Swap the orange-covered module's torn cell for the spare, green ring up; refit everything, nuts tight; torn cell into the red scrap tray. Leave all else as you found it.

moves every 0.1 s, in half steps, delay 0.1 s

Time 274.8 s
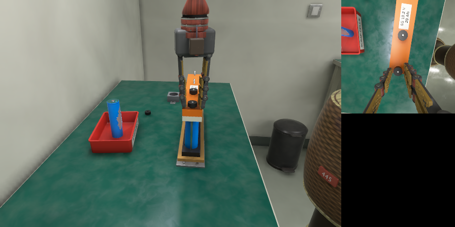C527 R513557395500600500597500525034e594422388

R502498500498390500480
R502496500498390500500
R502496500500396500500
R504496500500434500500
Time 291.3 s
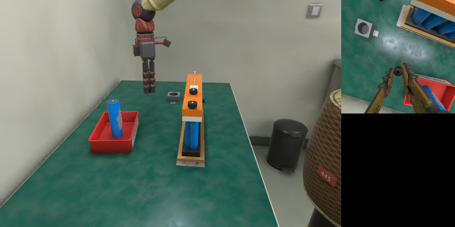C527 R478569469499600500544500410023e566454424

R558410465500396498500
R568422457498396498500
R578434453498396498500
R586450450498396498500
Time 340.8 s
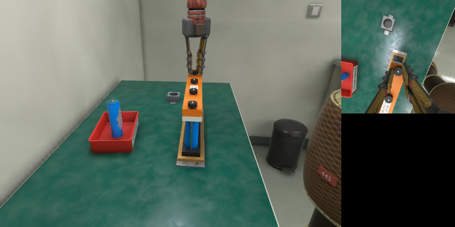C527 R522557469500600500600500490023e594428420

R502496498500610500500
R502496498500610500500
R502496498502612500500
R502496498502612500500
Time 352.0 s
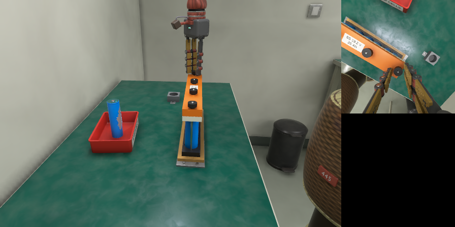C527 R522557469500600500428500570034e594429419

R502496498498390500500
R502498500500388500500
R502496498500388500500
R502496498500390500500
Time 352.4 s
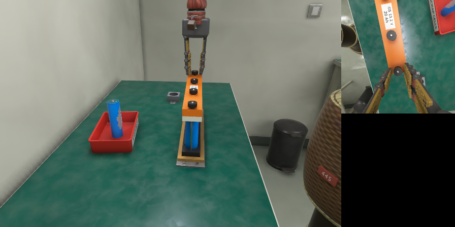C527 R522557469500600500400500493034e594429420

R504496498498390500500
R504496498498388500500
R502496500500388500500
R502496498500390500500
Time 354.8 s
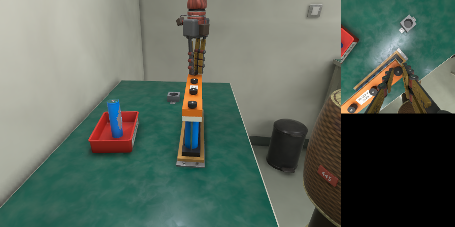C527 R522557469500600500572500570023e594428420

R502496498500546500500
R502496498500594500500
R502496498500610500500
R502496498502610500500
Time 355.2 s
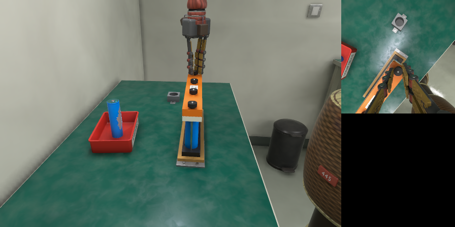C527 R522557469500600500598500522023e594428420

R502496498502612500500
R502496498500612500500
R502496498500610500500
R502496498502610500500
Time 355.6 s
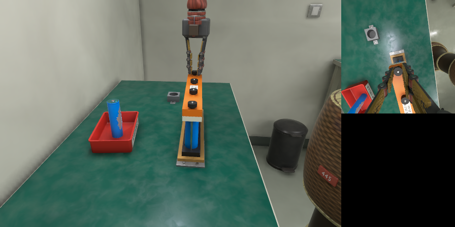C527 R522557469500600500587500451023e594428420

R502496498502612500500
R502496498502612500500
R502496498502612500500
R502496498502610500500
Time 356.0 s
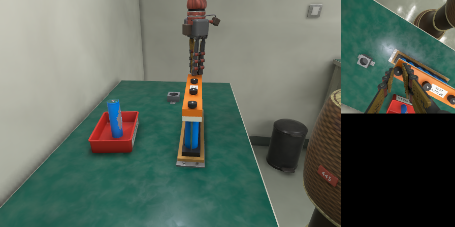C527 R522557469500600500511500401023e593429420

R502496498502610502500
R502496498502612502500
R502496498502612500500
R502496498502610500500
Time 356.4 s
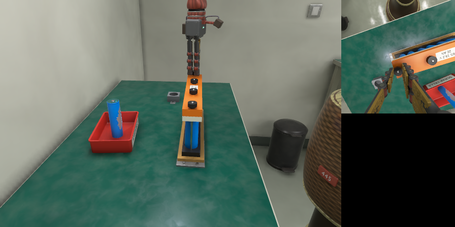C527 R522557469500600500442500418023e594429420

R502496498502610500500
R502496498502612500500
R502496498502612500500
R502496498502610500500
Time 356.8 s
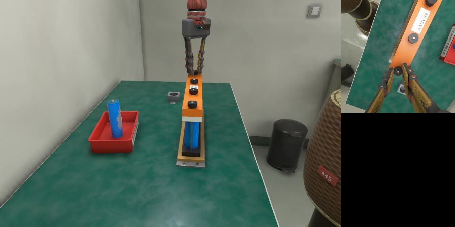C527 R522557469500600500401500488023e594429420

R502496498502610500500
R502496498502612500500
R502496498502612500500
R502496498502612500500
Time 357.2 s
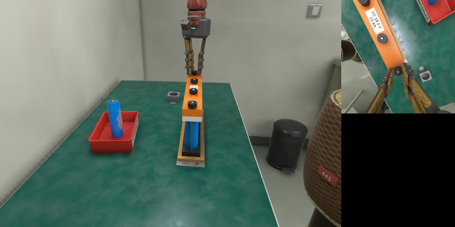C527 R522557469500600500425500566023e594429420

R502496498502610500500
R502496498502610500500
R502496498502612500500
R502496498502604500511
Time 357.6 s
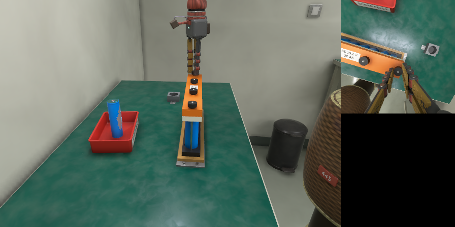C527 R522557469500600500509500600023e594429420

R502496498502564500500
R502496498502524500500
hold
hold
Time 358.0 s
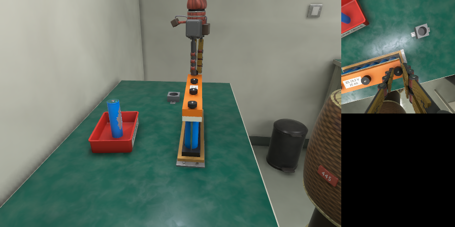C527 R522557469500600500538500593030e594429420

R504496498500498500500
hold
hold
hold
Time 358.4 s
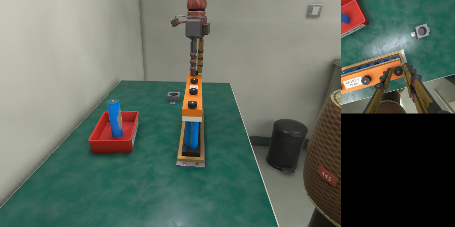C527 R522557469500600500537500593034e594429420

R502498498500454500500
R502498498500408500500
R502496498500390500500
R504496500500390500500
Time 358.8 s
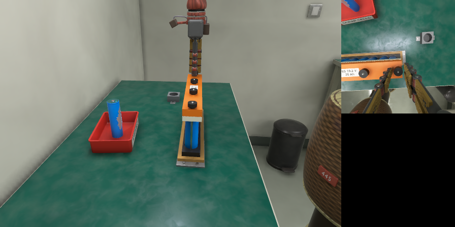C527 R522557468500600500494500600034e594429420

R504496500498390500500
R504496498498390500500
R502496498500390500500
R502496498500388500500
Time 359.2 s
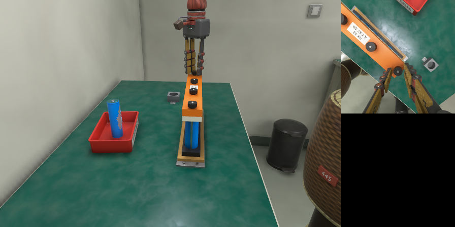C527 R522557469500600500416500554034e594429420

R502496498498388500500
R502496498498390500500
R504498498500390500500
R504496498500390500500
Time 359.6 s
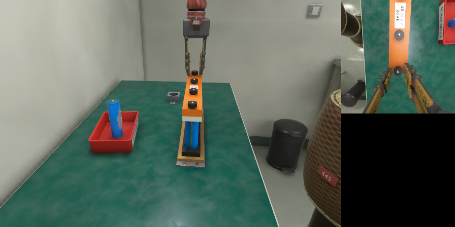C527 R522557469500600500401500484034e594429420

R502496498500390500500
R502496500500390500500
R502498498500390500500
R502496498498390500480
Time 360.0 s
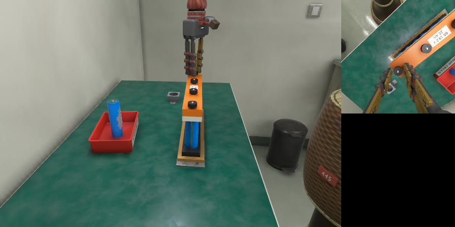C527 R522557469500600500445500416034e594429420

R504496498498388500500
R504496498500396500500
R502496498500436500500
R502496498500478500500
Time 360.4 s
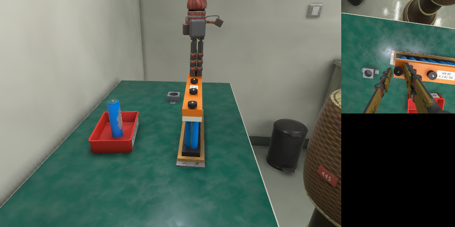C527 R522557469500600500519500402032e594429420

hold
hold
hold
hold
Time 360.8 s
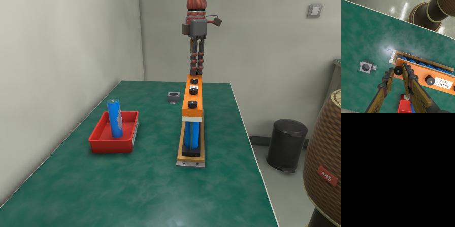C527 R522557469500600500523500403023e594429420

R504498498500546500500
R504498498502592500500
R502498498502610500500
R502498498502610500500
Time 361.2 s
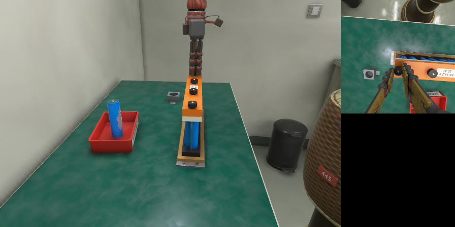C527 R522557469500600500469500405023e594429420

R502498498502610500500
R502498498502610500500
R502498498502610500500
R502498498502610500500
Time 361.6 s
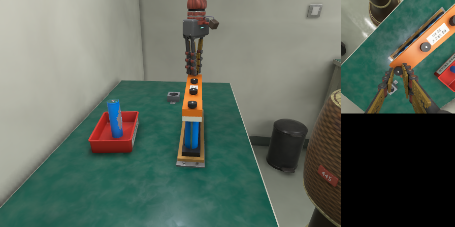C527 R522557469500600499414500450023e594429420

R502498498502610500500
R502498498502612500500
R502498498502612500500
R500498498502610500500
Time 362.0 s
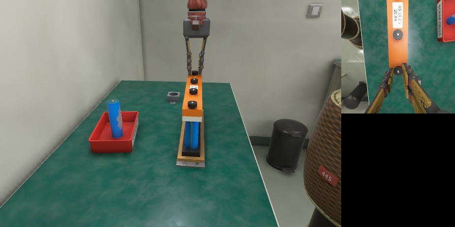C527 R522557469500600500405500530023e594429420

R500498498500612500500
R500498498500612500500
R500498500502612500500
R502496500502606500500
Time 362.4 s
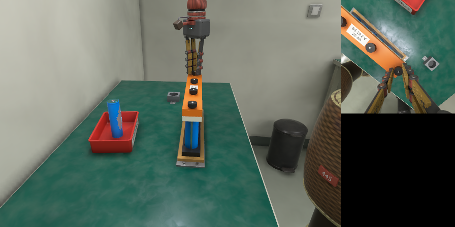C527 R522557468501600500457501590024e593429420

R504496500502568502500
hold
Re488496507
hold
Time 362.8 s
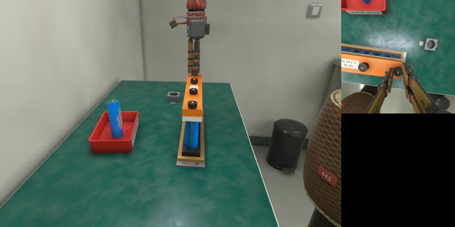C527 R522557469500600500495500600023e594429420

hold
R504496498500502500518
hold
hold
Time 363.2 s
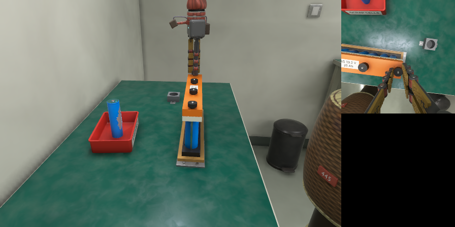C527 R522557469500600500495500600025e594428420

hold
hold
hold
R502494498
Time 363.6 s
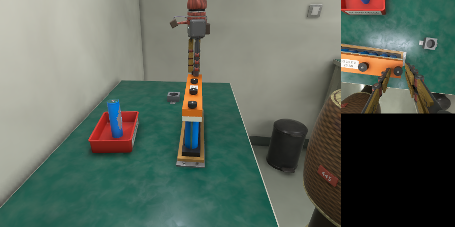C527 R522557469500600500496500600041e594428420

R502480498
R504462498500500500540
R506444498500500500540
R508432496500500500540
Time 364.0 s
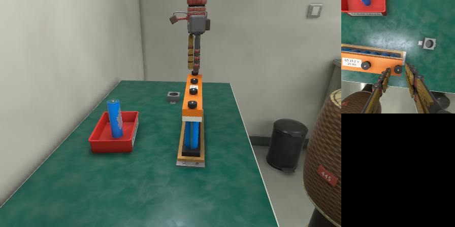C527 R522551469500600500496500600041e596426418

R517424489500500500540
R527422481500500500540
R535432476500500500539
R537446476
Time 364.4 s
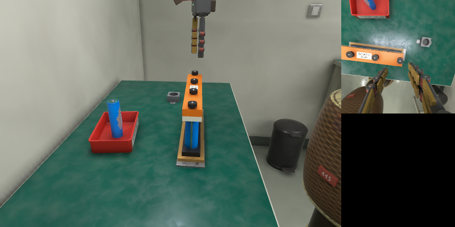C527 R527535465499600500496500600068e605418412

R533462477
R527474483
R514486491
R506494496
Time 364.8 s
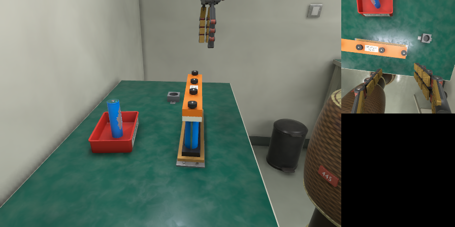C527 R532530462499600500496500600090e611415409

hold
hold
hold
hold
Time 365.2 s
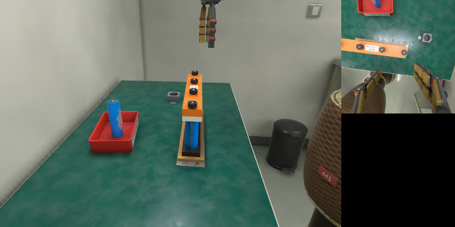C527 R532530462500600500496500600090e611415409

hold
hold
hold
hold
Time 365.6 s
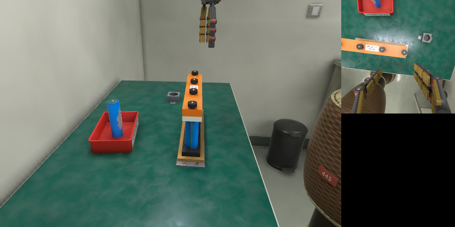C527 R532530462500600500496500600090e610415409

hold
hold
hold
hold
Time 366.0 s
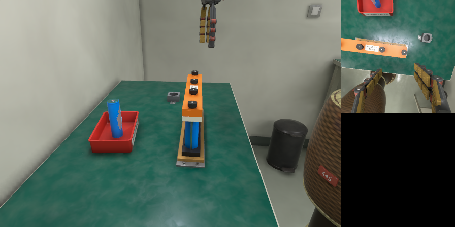C527 R532530462500600500496500600090e611415409

done
